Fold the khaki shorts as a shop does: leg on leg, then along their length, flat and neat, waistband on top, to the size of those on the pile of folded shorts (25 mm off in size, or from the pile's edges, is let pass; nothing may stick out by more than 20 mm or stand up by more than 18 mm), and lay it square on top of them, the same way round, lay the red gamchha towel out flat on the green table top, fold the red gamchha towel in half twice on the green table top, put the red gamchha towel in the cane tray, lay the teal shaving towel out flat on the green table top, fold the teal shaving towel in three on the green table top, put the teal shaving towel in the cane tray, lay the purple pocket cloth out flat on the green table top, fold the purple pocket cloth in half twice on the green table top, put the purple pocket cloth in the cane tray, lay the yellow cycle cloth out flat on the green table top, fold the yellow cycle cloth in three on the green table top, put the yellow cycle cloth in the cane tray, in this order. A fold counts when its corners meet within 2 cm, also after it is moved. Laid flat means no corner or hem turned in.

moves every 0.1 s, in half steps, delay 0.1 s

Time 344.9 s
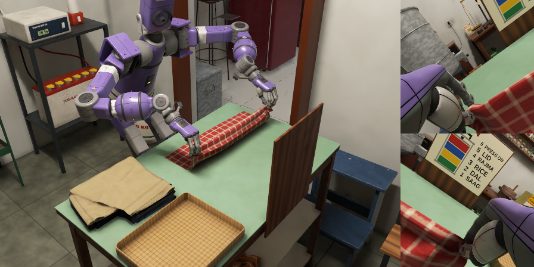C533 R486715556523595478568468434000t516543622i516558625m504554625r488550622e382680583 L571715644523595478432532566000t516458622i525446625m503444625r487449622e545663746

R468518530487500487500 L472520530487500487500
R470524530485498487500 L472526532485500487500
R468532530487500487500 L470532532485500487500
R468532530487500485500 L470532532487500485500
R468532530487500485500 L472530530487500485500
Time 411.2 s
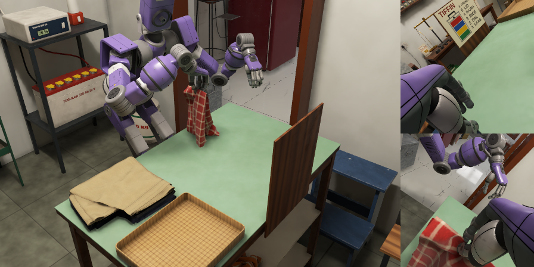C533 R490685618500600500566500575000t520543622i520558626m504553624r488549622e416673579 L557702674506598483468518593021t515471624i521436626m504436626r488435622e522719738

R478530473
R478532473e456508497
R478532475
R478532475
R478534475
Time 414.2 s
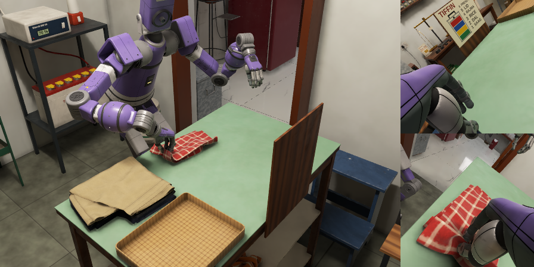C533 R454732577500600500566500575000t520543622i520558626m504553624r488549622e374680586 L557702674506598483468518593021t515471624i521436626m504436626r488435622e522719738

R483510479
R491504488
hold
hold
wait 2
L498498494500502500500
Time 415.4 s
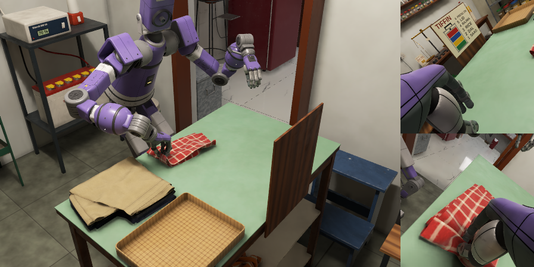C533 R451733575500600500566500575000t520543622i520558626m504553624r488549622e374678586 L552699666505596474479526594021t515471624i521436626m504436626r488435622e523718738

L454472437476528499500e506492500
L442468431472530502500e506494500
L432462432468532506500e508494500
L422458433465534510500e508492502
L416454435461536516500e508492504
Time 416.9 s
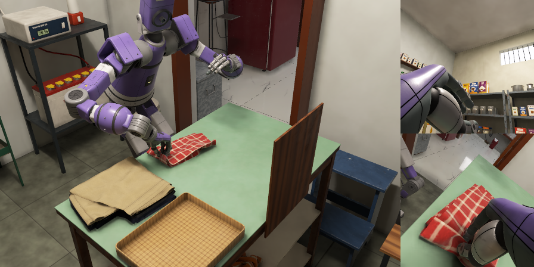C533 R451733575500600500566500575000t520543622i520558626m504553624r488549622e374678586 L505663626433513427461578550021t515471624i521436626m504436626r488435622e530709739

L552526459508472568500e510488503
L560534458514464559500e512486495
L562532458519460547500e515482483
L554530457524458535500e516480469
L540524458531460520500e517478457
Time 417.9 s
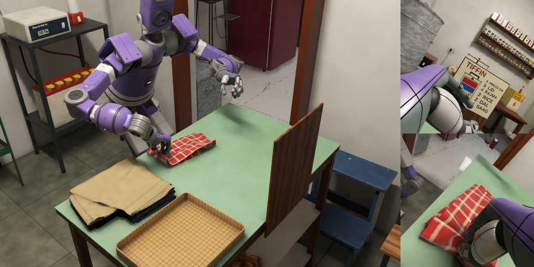C533 R451733575500600500566500575000t520543622i520558626m504553624r488549622e374678586 L522683607477539411409525534021t515471624i521436626m504436626r488435622e538699723

L457568517571508484500e513464455
L452566529573514480500e511464457
L452560541571520478500e508466459
L457552551567524478500e506466464
L461544556563526480500e506468468
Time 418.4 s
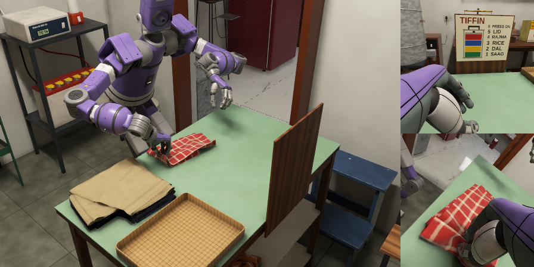C533 R451733575500600500566500575000t520543622i520558626m504553624r488549622e374678586 L510701617481586453419513557021t515471624i521436626m504436626r488435622e540690713

L469534558557526481500e502470470
L475524554549524483500
L481518551543522483500
L485514545537520486500
L490508535529516490500
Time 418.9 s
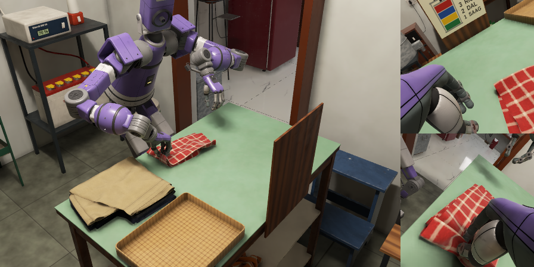C533 R451733575500600500566500575000t520543622i520558626m504553624r488549622e374678586 L505708633491599496434497575021t515471624i521436626m504436626r488435622e541684707

L493504524522510493500
L497502514512506495500
L498500506
L500500502
hold
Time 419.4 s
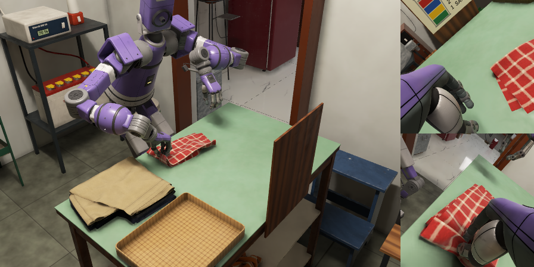C533 R451733575500600500566500575000t520543622i520558626m504553624r488549622e374678586 L504709637495600506438492578021t515471624i521436626m504436626r488435622e541682705

hold
L489508487502500500500e497496484
Rt498519491i500483493m501497498r499504500 L478518471502500502500e492486468
R500500498t496499499i500498498m500508501r499514501 L465528454502500502500e487476451
Rt495482502i500512499m500517501r500518500 L457536444502500502500e480484441
R500498498t494477502i499515499m500517501r500519500 L457538444502500502500e472502440
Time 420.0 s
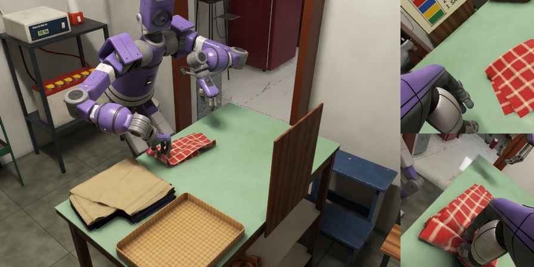C533 R451733574500600500566500575000t520543622i521558626m504557624r487557622e374678586 L499713630494599508438490577021t515471624i521436626m504436626r488435622e538678696

Rt496477502i500516500m500514501 L459536448502500502500e469514446
R500496500t498490501i500507500m500506500 L463536456502500504500
R498496500m500502500 L470534462
R498492498502504498500t500501500i500499500 L476534469502500502500
R498488498502508498500 L478532475
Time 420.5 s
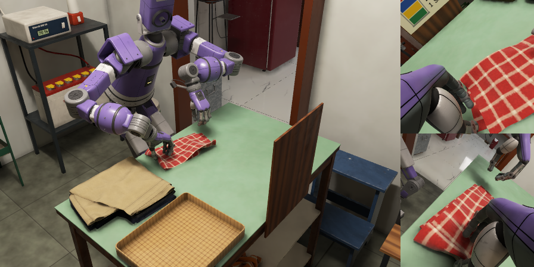C533 R451732574500600500566500575038t514520624i521573625m504573625r487572622e373678586 L489722618492599511438487577021t515471624i521436626m504436626r488435622e530683685

R492478498504514496500 L483530479
R488462499506522496500 L485528483
R482444499506526494500 L489526489
R480434499506526494500 L491524490
R482442501504520494500 L494520494
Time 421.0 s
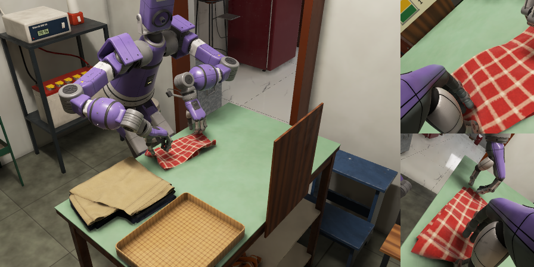C533 R448723574504600503578495563037t515521624i521572625m504573625r487572622e365669589 L485730614491599511438486577021t515471624i521436626m504436626r488435622e527686682

R486454501504516496500 L496514496
R492474500
L502502500
hold
hold
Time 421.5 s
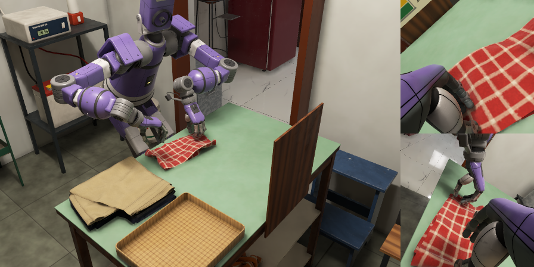C533 R446715574507600505583492555037t515521624i521572625m504573625r487572622e361665591 L485732613492599511438486577021t515471624i521436626m504436626r488435622e526687682

L500508500
L500516500
L500518500
L500516500
L500512500e500498500
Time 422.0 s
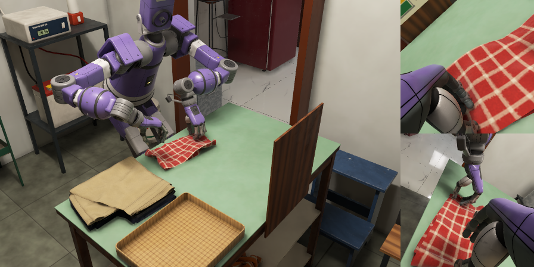C533 R446715574507600505583491555037t515521624i521572625m504573625r487572622e361665591 L485735613491599511438486577021t515471624i521436626m504436626r488435622e526689682

hold
hold
hold
L492504506502496502500i500499500
L487504513502492502500
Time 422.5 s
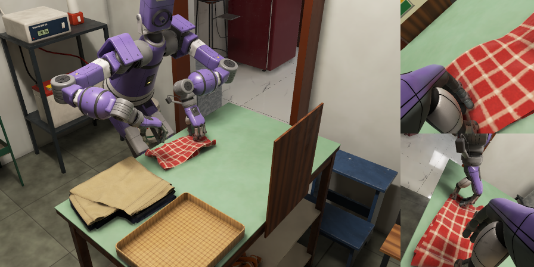C533 R446715574507600505583491555037t515521624i521572625m504573625r487572622e361665591 L485736613492599511438487577020t515471624i521437625m504436626r488435622e526688682

L477504517502490500500i500499500m500499499
L473504522500486500500
L469504524500484500500
L469504522502484502500r500502500
L467504522502484502500t501495499i500502499m500501500r500505500e485498481
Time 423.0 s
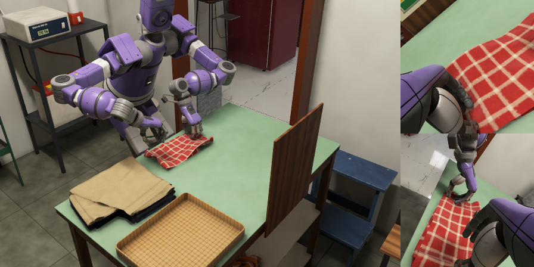C533 R446715574507600505583491555037t515521624i521572625m504573625r487572622e361665591 L479736618490599509429487569021t515471624i521435625m504435625r488435622e522692680

L467504522502484500500t501491498i500505499m500502500e487484477
L465504520502484500500t501488497i500506499m500503500e486478475
L465502518502484500500i500505499e484478473
L465502518502484500500t500496499m500502500r500502500e482480473
L467500516500484500500t499510503i500494502m500497501r500495500e478492475
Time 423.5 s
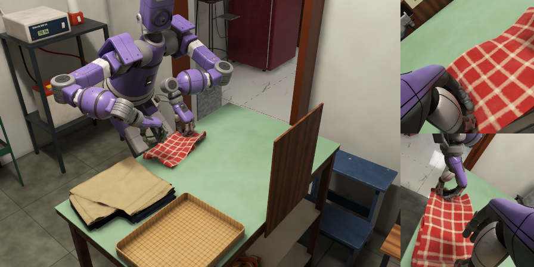C533 R446715574507600505583492555037t515521624i521572625m504573625r487572622e361665591 L471736622489599508420486558005t516460621i521441624m504439624r488440622e519687674

L471500512500486500500i500492502e481496481
L478500507500492500500i500492502e485496485
L488502505502496502500i500494501m500498500e494494492
Lm500499500
Lt500501500i501499501m499500500
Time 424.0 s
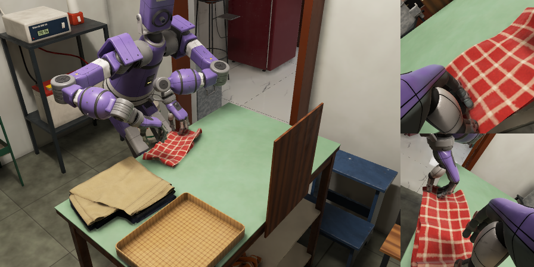C533 R446715574507600505583491556037t515521624i521572625m504573625r487572622e361665591 L465735625488599507415486551021t515470624i521433626m504435625r488435622e516685670

L500506500m500501500
Li501500501
L496506502
L490506507i500501500
L488506509
L489506511
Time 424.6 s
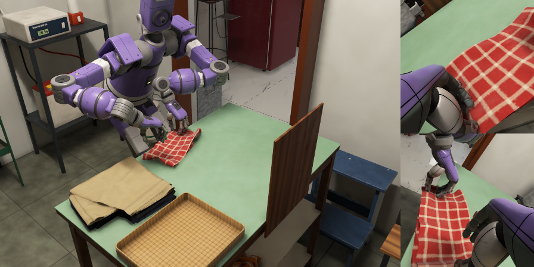C533 R446715574507600505583491555037t515521624i521572625m504573625r487572622e361665591 L464735626488599507415486551021t515471624i521434626m504436625r488435622e515686670

hold
hold
Li500501499
hold
hold
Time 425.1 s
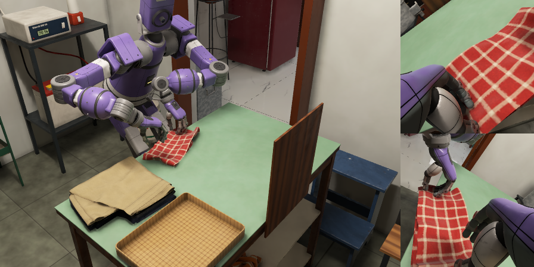C533 R446715574507600505583491555037t515521624i521572625m504573625r487572622e361665591 L463736627488599507415486551020t515471624i521436625m504436625r488435622e515686670

L500490502500502498500
L500474502498504494500
L500464502496506494500
L500464502496504494500
L500476502498502496500
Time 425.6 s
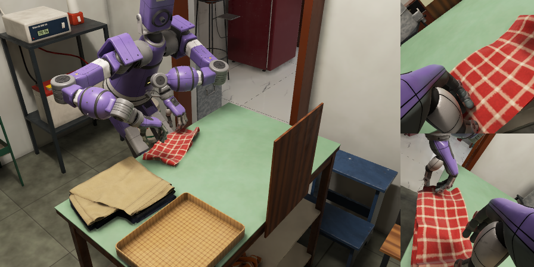C533 R446715574507600505583491555037t515521624i521572625m504573625r487572622e361665591 L463730627491600505416490554020t515471624i521436625m504436625r488435622e515683669

hold
hold
hold
B498500500
B489500500
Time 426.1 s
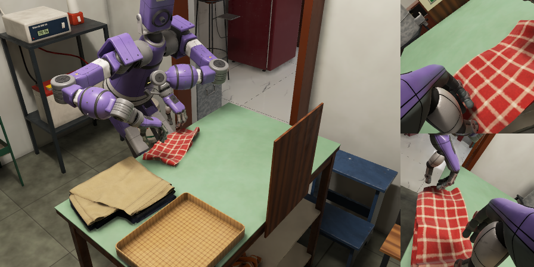C533 R446715574507600505583491555037t515521624i521572625m504573625r487572622e361665591 L463729627492600505416491554020t515471624i521436625m504436625r488435622e514683669

L500500500 B475500500
B459500499
B447500499
B440500499
B440500500
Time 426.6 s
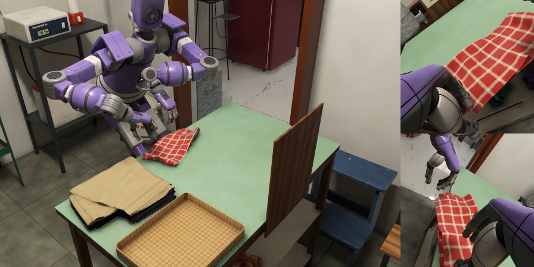C533 R430715588507600505583491555037t515521624i521572625m504573625r487572622e345665605 L447728641492600505417491554020t515471624i521436625m504436625r488435622e499683682

B445500500
B455500499
B469500499
B486500500
hold
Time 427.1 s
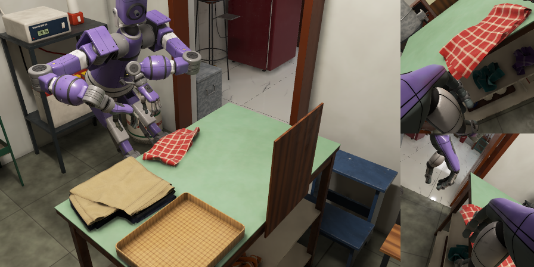C533 R414714602507600504583491555037t515521624i521572625m504573625r487572622e329665619 L431728655493600505417491554020t515471624i521436625m504436625r488435622e483683696

hold
hold
hold
hold
hold
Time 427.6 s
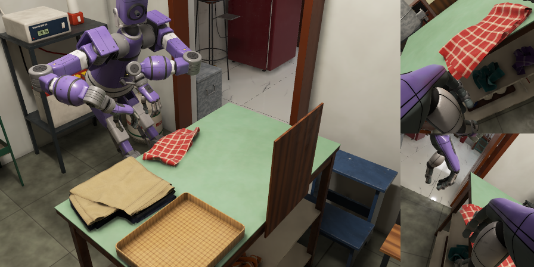C533 R415715601507600505583491555037t515521624i521572625m504573625r487572622e330665618 L432728654492600505417491554020t515471624i521436625m504436625r488435622e483683695

R498502500500504498500t500497500i500503500m500503500r500503499 L506502500496504496500t500502500i500498500m500498500r500498500
R496502500502510494500t500496500i500504500m500504500r500505499 L512504501492508492500t500508500i500492500m500492500r500493500
R494502500502518492500m500503500 L520508501485514489500t500510500i500490500m500490500r500491500
R492504498501522490500 L528510498481518487500e525502523
R492506500501524488500 L532512498479520485500e528510528
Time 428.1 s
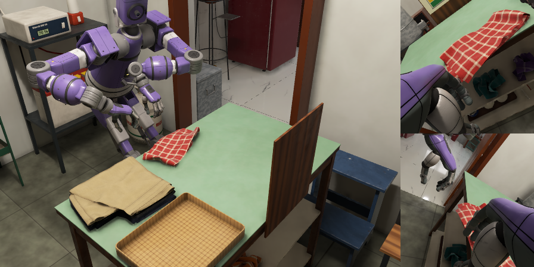C533 R414715601513599504588487546044t514518624i521576625m504576625r487577621e326659621 L436730653500600496422502562038t515479624i521427625m504427625r488427622e487682698

R492506500501522486500 L530512500479518485500e526506527
R492506500503524486500 L530510500477518485500
R490504499503524488500 L530510500477520483500
R492504500501524488500 L530512500479520483500
R492506500501524488500 L530512500479518485500
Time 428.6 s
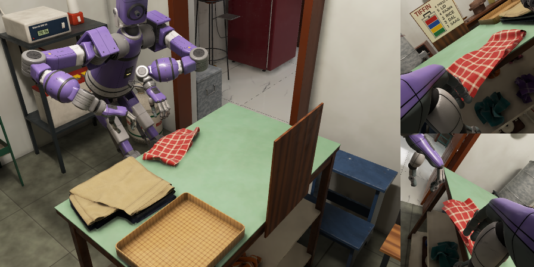C533 R412717601525597502593475526044t514517624i521576625m504576625r487577621e320651627 L445733653511596476435525572040t515481624i521426625m504426625r488426622e494681705

R492506500501524488500 L532512500479518485500
R492506500501522488500 L530512500479518485500
R492506500501524488500e477504523 L532512500477520485500e526508540
R492506500503524488500e475512526 L532512500477520485500e525510543
R492504500503524488500e475516526 L532514500479520485500e522504539
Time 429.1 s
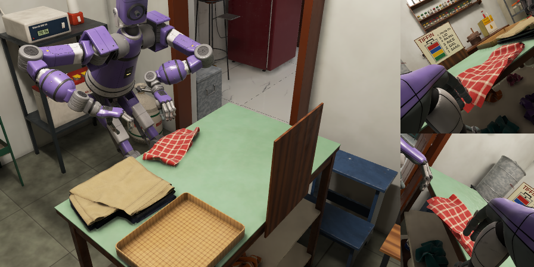C533 R411718601535593497593465505044t514517624i521576625m504576625r487577621e315650633 L453736652517588455453547574040t515481624i521426625m504426625r488426622e501681713

R492506500501522488500e475518526 L532512498479518485500e522506541
R492506500501522488500e476524528 L532512500479518485500e523518551
R492506500501524488500e474528530 L532514500477520483500e521524557
R492506502503524488500e476530530 L532514500477520483500e520524559
R492506502503524488500e476534532 L532514500479518485500e516522559
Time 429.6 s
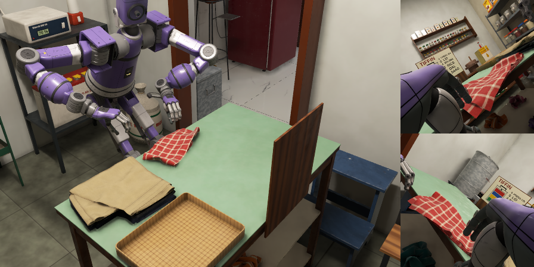C533 R409719601544589490588455485044t514517624i521576625m504576625r487577621e309656640 L461738651519574436474567570040t515481624i521426625m504426625r488426622e507684726

R494504502501518490500 L526510500483514489500e511518547
R496502500500512492500 L518508501487512491500e508512534
R498502500500506496500 L510506499e505508520
Le500502506
R500500500
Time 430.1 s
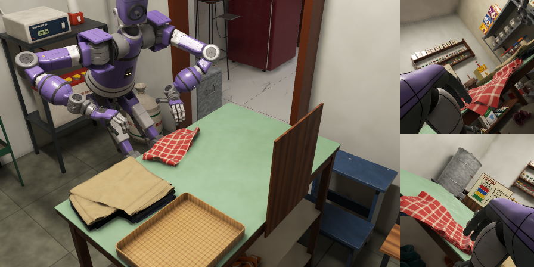C533 R408720601548587486583450476044t514517624i521576625m504576625r487577621e306661645 L465740650518567428484574565040t515481624i521426625m504426625r488426622e509687734

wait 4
R500500498
hold
hold
hold
L500504500494500498500
L500508498488500497500e493530512
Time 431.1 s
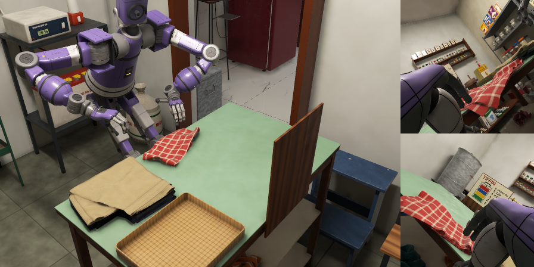C533 R408720601548587486583450476044t514517624i521576625m504576625r487577621e306661645 L465740650518567428484574565040t515481624i521426625m504426625r488426622e508688734

L500512494482500495500e487546519
L499514488480500493500e481554519
L499512482476500493500e477554513
L499512476476500493500e476546499
L502508468476502493500
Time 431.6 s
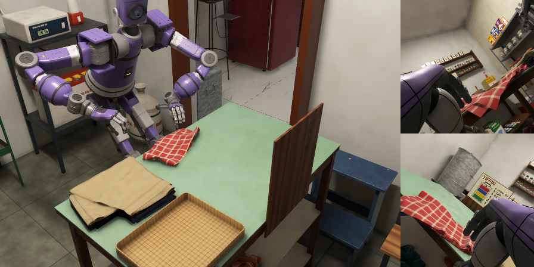C533 R408720601548587486583450476044t514517624i521576625m504576625r487577621e306661645 L465742647521552417487585551040t515481624i521426625m504426625r488426622e503700737

L506504460478502495500
L509502457482500495500
L510502465488498497500
L507502480494500498500
hold
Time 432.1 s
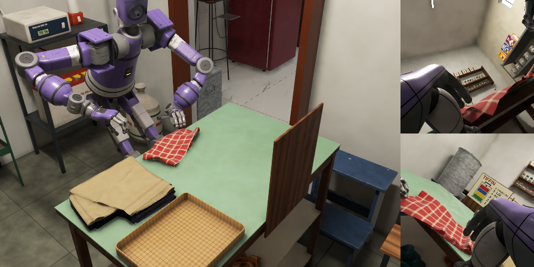C533 R408720601548587486583450476044t514517624i521576625m504576625r487577621e306661645 L467743637522538410491593537040t515481624i521426625m504426625r488426622e499705731

hold
hold
L500498500t500494500i500504500m500505500r500506500
hold
L498496502t500494500m500505500r500506500
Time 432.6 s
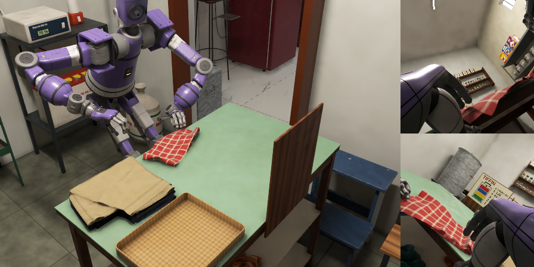C533 R408720601548587486583450476044t514517624i521576625m504576625r487577621e306661645 L467742637522537410492593536033t515477624i521428625m504429625r488430622e499705731

L498496502t500495500i500503500m500505500r500506500
L498494502t500496500i500503500m500505500r500506500
Lt500496500i500503500m500505500r500506500
L498496500t500496500i500503500m500505500r500506500
L498496500t500496500i500503501m500505500r500506500
